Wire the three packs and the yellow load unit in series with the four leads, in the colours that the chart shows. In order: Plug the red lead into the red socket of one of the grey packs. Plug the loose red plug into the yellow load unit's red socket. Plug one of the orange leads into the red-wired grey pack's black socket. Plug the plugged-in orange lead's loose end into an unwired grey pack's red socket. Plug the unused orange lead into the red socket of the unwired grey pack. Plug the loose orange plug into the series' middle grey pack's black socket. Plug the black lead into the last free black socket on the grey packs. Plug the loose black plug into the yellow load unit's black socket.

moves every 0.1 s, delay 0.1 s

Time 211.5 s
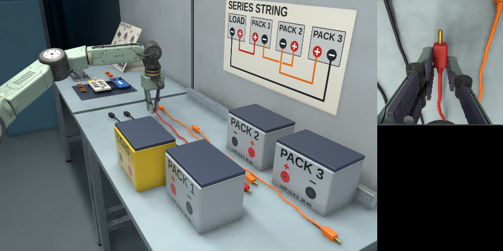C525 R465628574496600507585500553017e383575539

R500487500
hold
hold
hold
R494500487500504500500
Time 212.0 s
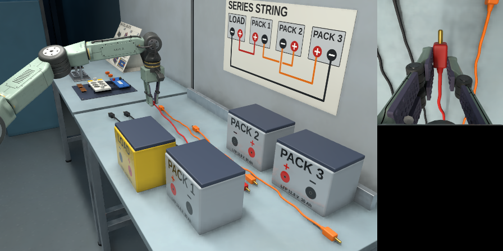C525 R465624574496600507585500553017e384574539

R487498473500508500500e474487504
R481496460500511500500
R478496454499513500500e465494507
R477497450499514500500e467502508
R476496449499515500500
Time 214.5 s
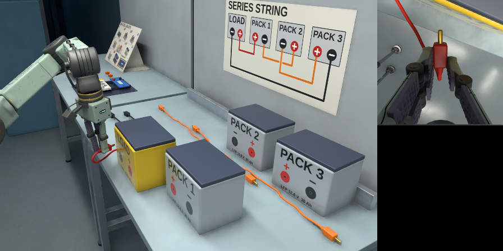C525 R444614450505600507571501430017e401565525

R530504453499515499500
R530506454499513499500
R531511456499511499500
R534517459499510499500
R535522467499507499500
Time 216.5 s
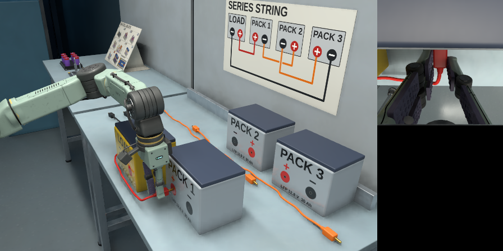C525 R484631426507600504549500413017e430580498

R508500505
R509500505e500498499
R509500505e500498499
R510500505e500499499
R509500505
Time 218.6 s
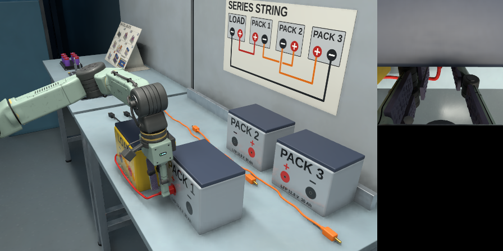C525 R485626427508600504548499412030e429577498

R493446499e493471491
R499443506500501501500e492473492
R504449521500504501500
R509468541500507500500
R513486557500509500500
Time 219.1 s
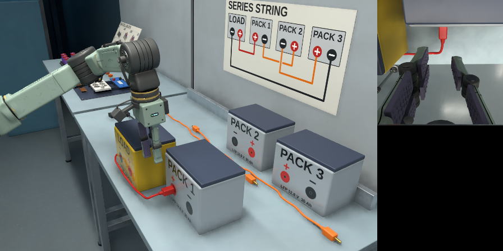C525 R483600431508600503545500411030e424566498

R515497563500510500500e484506531
R515500565501510501500e483506529
R514500565501510500500e485507526
R514500563500510500500e487508522
R515501564500510500500e487507520
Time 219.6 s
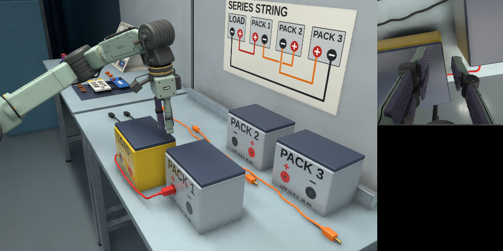C525 R490598463508600502529500404030e416570513

R514501563501510500500e490506515
R514500563501510500500e492505512
R514506560501510500500e494507510
R513516557501509500500e494511511
R510531544501507500500e495518513
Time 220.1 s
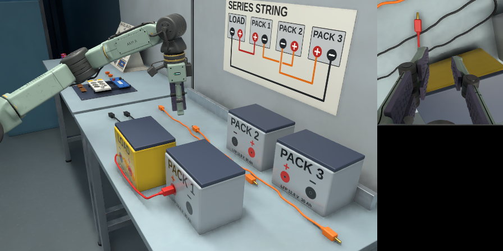C525 R498600495508600500511499401030e413573519

R506548526e494525516
R502551508
R500544501
R500526500500500499500
R500511499
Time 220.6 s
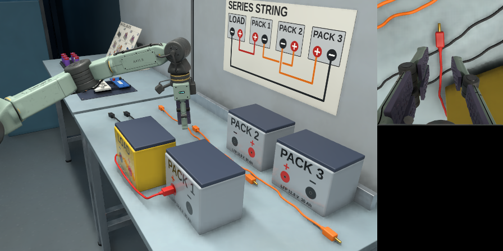C525 R500621505508600501506500400030e410585526

R500502499
hold
hold
R506510501500498500500
R512520502500496500500
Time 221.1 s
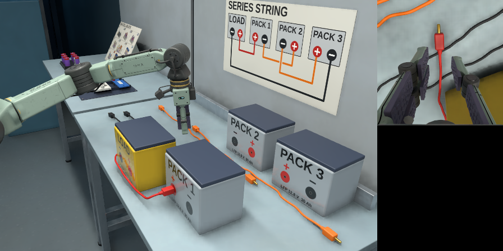C525 R500622505508600500506500400030e411586526

R512526501500496501500
R508524501e504509498
R504524500e501509501
R502524501e498509503
R499521500e496510505
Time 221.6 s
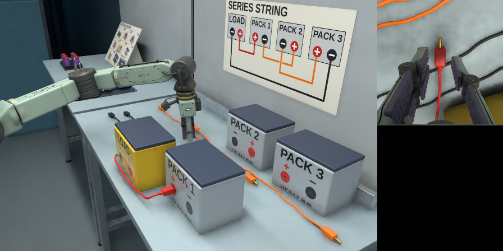C525 R504635505507600501511500401030e413591525

R495516500
R490508499
R488503498
R491499499
R497500500500500500479
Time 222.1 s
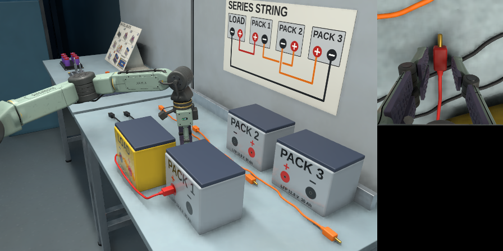C525 R500641505508600501511500401030e410594528

hold
hold
R500501500
hold
hold
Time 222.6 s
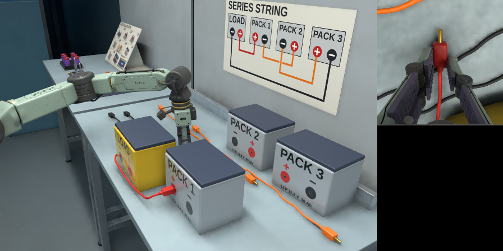C525 R500641505508600501510500401017e410594528

R500499500
R499490500
R498479500
R498468499
R497464499e500480496
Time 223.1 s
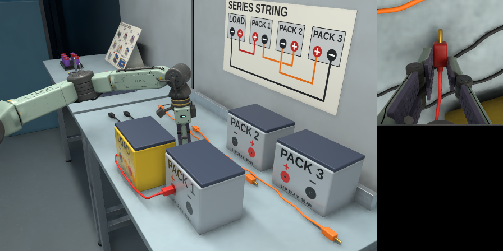C525 R500635505508600501510500401017e410591528

R498468499e499482496
R498477500e499487497
R499488500
R500496500
hold
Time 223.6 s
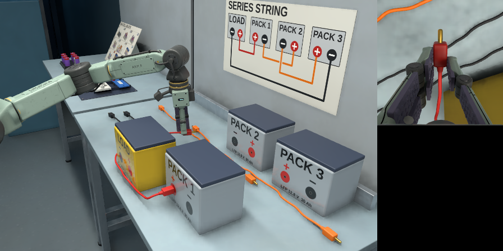C525 R499623505508600501510500401017e410585527

hold
R501492490500499500500
R503483478500497500500
R505474465500496500500
R506471460500496500500e514482479
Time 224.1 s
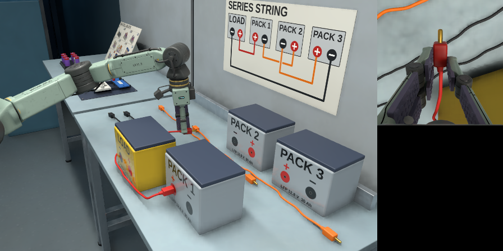C525 R499619499508600501513500401017e413582523

R506468458500496500500e516479475
R508467457499496499500e516480473
R511465453499496498500
R509468455499496498500
R504474461
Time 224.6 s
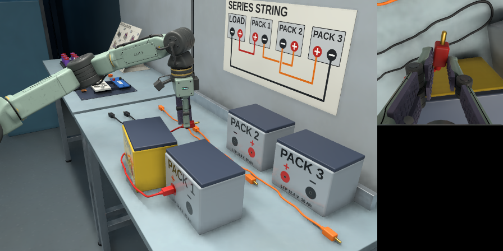C525 R502604479507600503520502402018e421573509

R500483469498498499500
R496492475499498499500
R492500478499498500500
R483501472499497500500e497496502
R474500464500496500500e496494502
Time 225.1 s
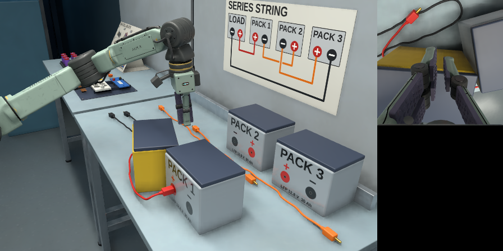C525 R500599464508600502524500403008e423571505

R469499459500496500500e497494500
R468500456500496500500e499496497
R468500457499496500500e501495495
R467500457499496500500e502494493
R465500461499496501500e501493493
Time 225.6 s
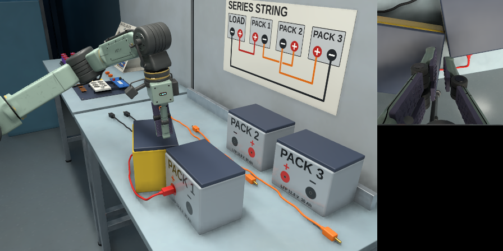C525 R485598443509600503531500405008e422567504

R463500465500496501500
R466500474500497501500
R471499484500498501500
R477500494499498501500
R479500500
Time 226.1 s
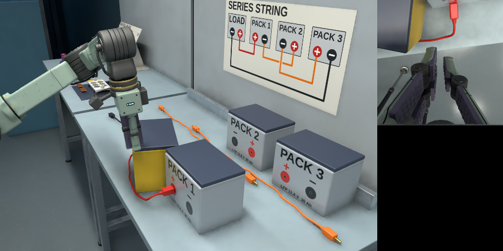C525 R468598429508600504536500407008e421565503

R473501509500498500500e487497517
R465505517500497500500e480498526
R467519522500496500500
R475535524500495501500
R482545525500495501500
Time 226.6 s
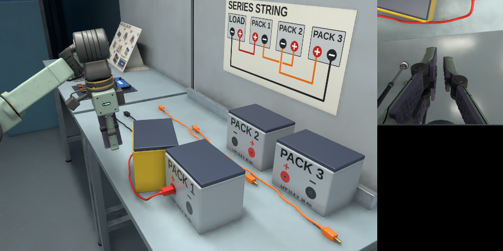C525 R453604436509600504541500409008e413568515

R484544524500496501500
R486542520500497501500e486520523
R489538515500498501500e488517518
R494533509e493514512
R497526504500499500500
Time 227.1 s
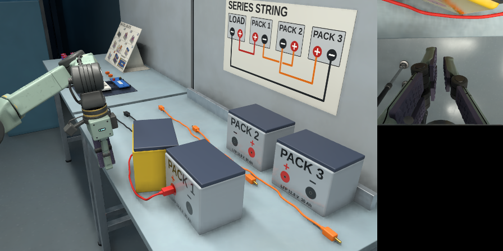C525 R446625446508600504546500411008e407578526

R499514501
hold
hold
hold
R500487500500500500521
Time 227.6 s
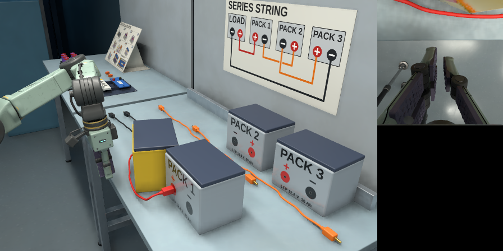C525 R446631447508600504547500412008e407579527

R500472500
R500455500
R502446501
R507442505500503500500e496476492
R515447510500508500500e498481492
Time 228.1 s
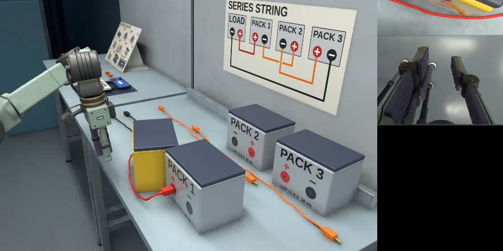C525 R447608447508600504546500411029e405570524

R529465519500514501500
R543483528500520501500e506508499
R551495534500524500500e502504500
R552499534501525499500e503503499
R551500534501525499500e509507496
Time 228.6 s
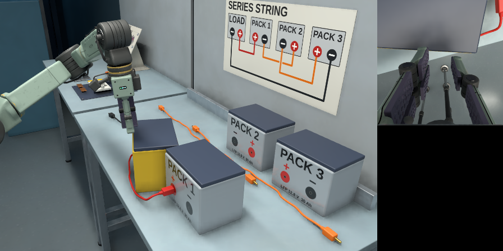C525 R467598461508600500513499401029e407571523

R552502534501525500500e514511493
R552503535501524500500e512501489
R552502535500524499500e512496486
R552500535500525498500e518498481
R552503534501525498500e523503477
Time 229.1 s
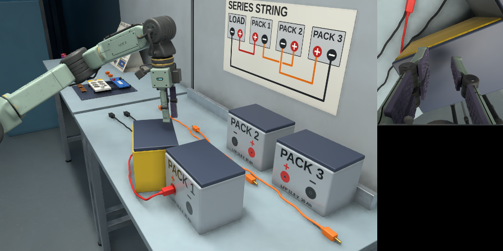C525 R493598478507600496470498405029e414572517

R548515532501523499500e525509476
R540528527501519499500e520515482
R526544518501512499500e511523497
R512551508502505498500e502526511
R503547502e496524516
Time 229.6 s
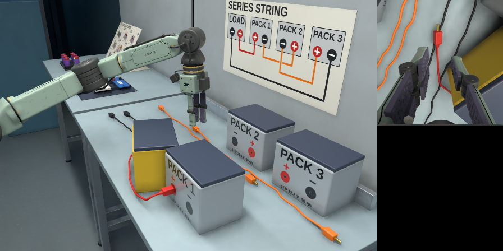C525 R510613489506600495445499416029e423580511

R501534501e496518512
R500516500e498508506
R500506500
hold
hold
R497509503497501497500
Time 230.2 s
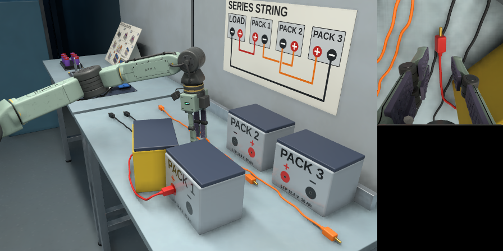C525 R510622489507600496445500417029e422585514

R494518505495502494500
R494523505495502494500
R498522501497501496500
R501521498
R502522498e499508502
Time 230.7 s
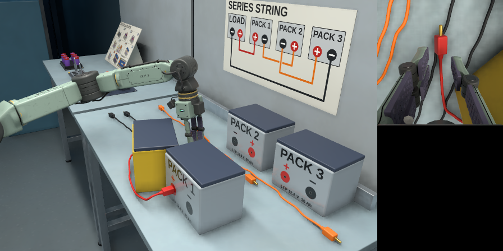C525 R509632491514598490443500418029e416594522

R503520498
R503517499
R502511499
R500506499500500500480
R500502499
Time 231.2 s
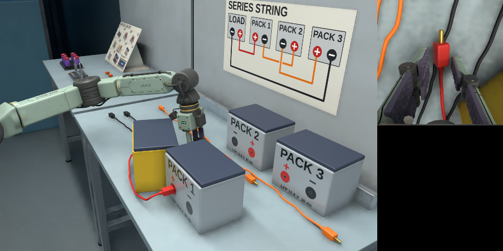C525 R510640490514598490443500418029e416597522

R500501500
hold
R500501500
hold
R500499500
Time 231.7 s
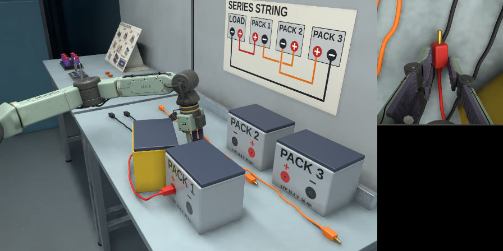C525 R510640490514598490443500418020e416597522

R498491501
R497481502
R496469503
R495464503
R495469503e498483499
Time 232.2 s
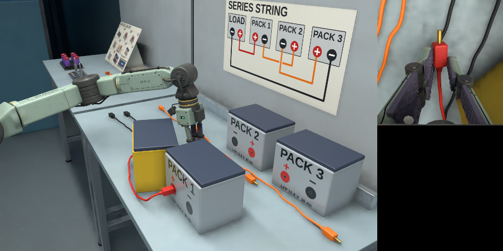C525 R508631491514598490443500418018e416592522

R497477503e497484499
R499489502e499492499
R500496501
hold
hold
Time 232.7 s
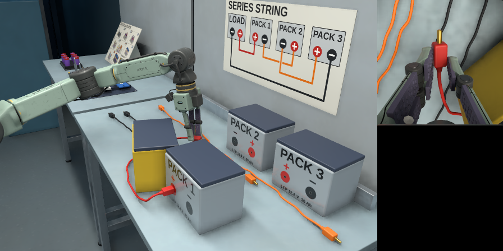C525 R507623492514598490443500418018e415588522

R495499513500498500500
R490498528501495501500
R481497541501492501500
R472497541501490502500e472497523
R460498528501489502500e464496527
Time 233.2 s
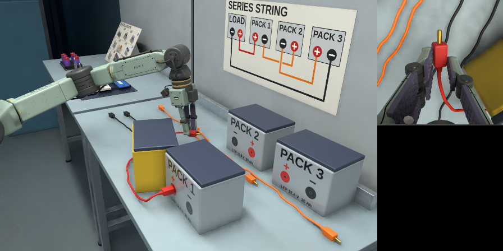C525 R500622505514599493452500412018e407588529

R451498512501490503500e461498526
R446499500501490503500e461501524
R445500494500491503500e461500521
R445500491500491503500e461499518
R444500490500491503500e462498515
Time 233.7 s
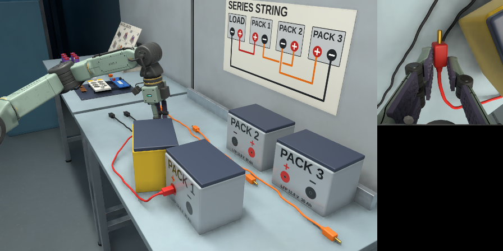C525 R473622507512599497468501405018e386588542

R445499491500491503500e458489512
R445499490500490503500e455481509
R448500484500490504500e463483505
R455501475499489504500e475488502
R471502462499489504500e497487497
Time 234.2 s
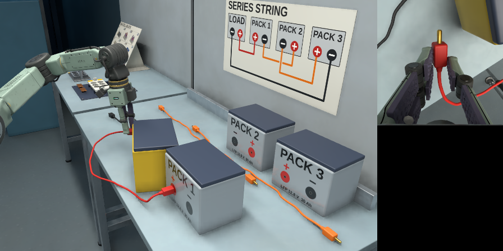C525 R447622499508600499486501401018e366581546

R488501451500490504500e519483492
R500502444500491503500e537484487
R505502444499491502500e543491485
R506502445499491502500e544490482
R506503444499490502500e544486477
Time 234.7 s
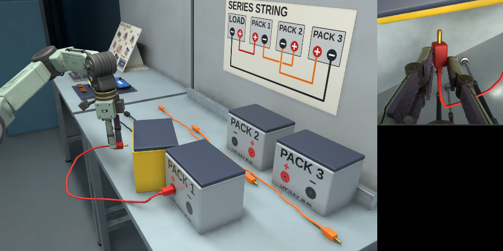C525 R445623472504600500503500400018e383574539

R506505448500491502500e540485475
R506508454499493502500e538497478
R504515469499495501500e528508487
R502519484
R500514495
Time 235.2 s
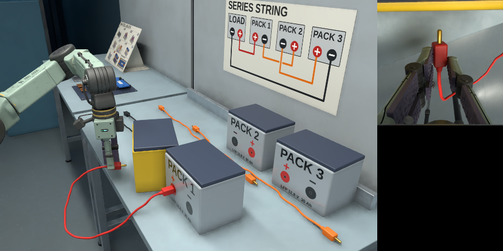C525 R447629453501600501514501401018e400573530

hold
hold
hold
R509500501500499500500
R516501502
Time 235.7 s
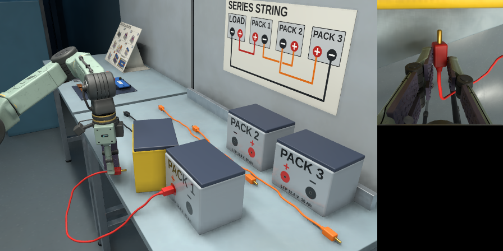C525 R448630453501600500515500401018e400574530

R515501502
R509500501500500500500
R506499501
R505500501
R505500501
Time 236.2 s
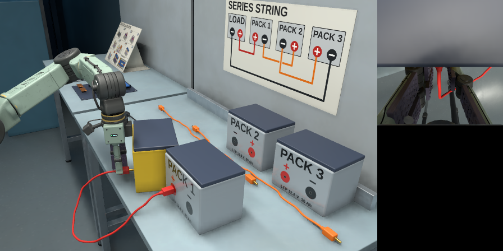C525 R453630454501600500515500401018e403575528

R505500501
hold
hold
hold
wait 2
R504500501
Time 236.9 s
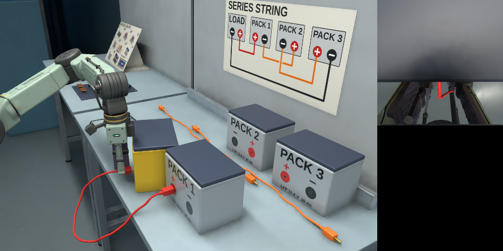C525 R454630454500600500515500401018e403575528

R508500501
R510500502
R510500502
R509500502
hold
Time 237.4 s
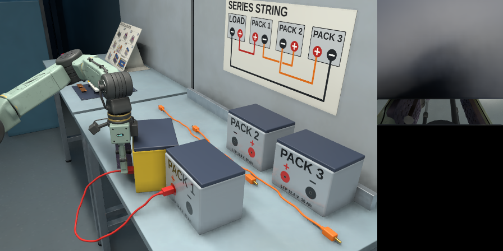C525 R457630454499600500515500401018e405575527

R501500500
R498500500e496497502
R497500500e496496501
Re498497500
hold
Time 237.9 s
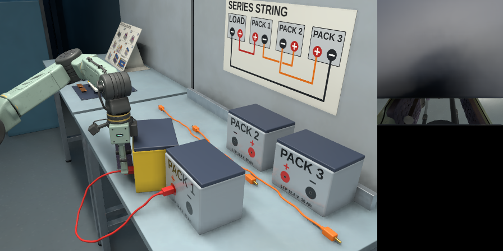C525 R457630454501600500515500401018e404574528

hold
R498500500500500501514
R498500500500500501511
hold
hold
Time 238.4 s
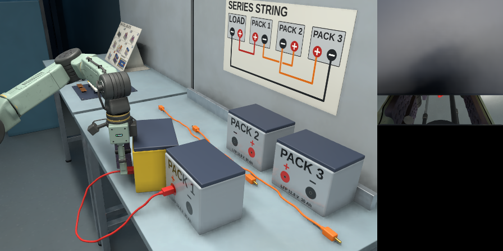C525 R456630454501600500515500401029e404574528

R496494499
R490483498
R487470498
R488460498
R491453499e491477495
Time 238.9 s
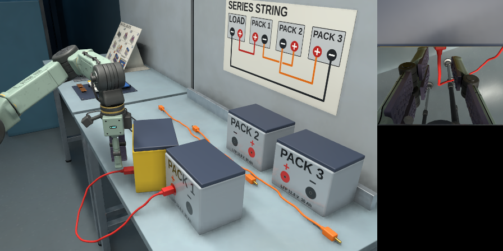C525 R452620453501600500515500401030e401570527

R495449499e493475492
R499454500e496480491
R501462500e498485492
R501478500
R500490500
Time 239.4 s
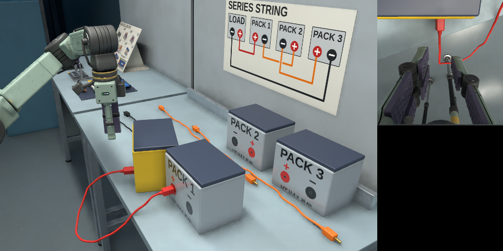C525 R451599453501600500515500401030e399561524

hold
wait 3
B500499500
B502495500
B505490500
B509483500
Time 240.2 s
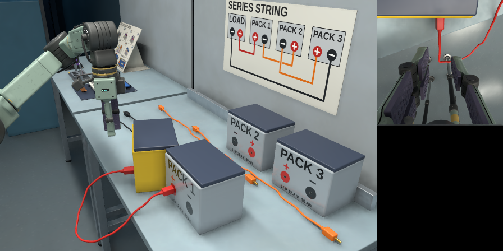C525 R451598453501600500515500401029e400560522

B511478500
B513473500
B516468500
B518465500
B520461501
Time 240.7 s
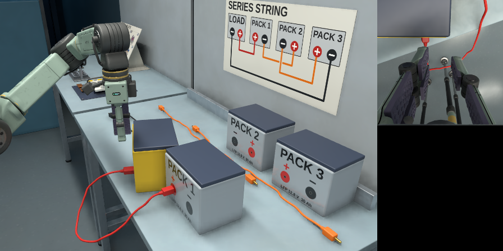C525 R462598443501600500515500401029e412561512

B521459501
B522457500
B522456500
B522455500
B522456500
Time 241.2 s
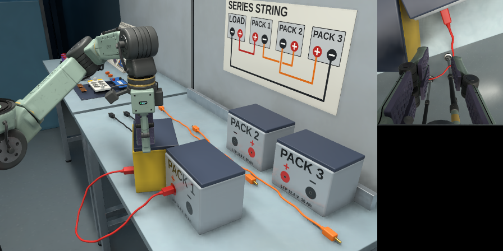C525 R481599427500600500515500401029e431561496

B522457500
B521458500
B520461501
B518463500
R500500500 B517467500
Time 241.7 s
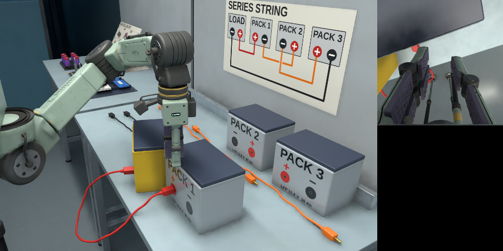C525 R499598411500600500516500401029e449560480

B514471500
B512477500
B509482500
B506488500
B503493501
